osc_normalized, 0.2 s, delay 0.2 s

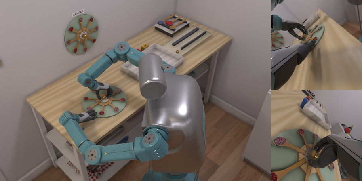R 485 -260 842, 0 0 -100, -79 -61 0, 42, tips 15 19 125, 24 75 125, 6 76 125. L 544 -50 788, -1 -8 -100, 27 96 -8, 29, tips 56 -104 74, 27 -143 96, 4 -153 102. Base. Camera 35 989 2120, 14 -72 -68, -98 -17 -2

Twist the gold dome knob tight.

[0.004, 0.004, -0.003, 0.000, -0.002, -0.177, 0.36, 0.000, 0.025, 0.000, 0.000, -0.029, 0.000, 0.000, -0.025, 0.000, 0.000, 0.000, 0.000, 0.000, 0.000, 0.000, 0.69, 0.000, 0.000, 0.000, 0.000, 0.000, 0.000, 0.000, 0.000, 0.000, 0.000, 0.000, 0.000]
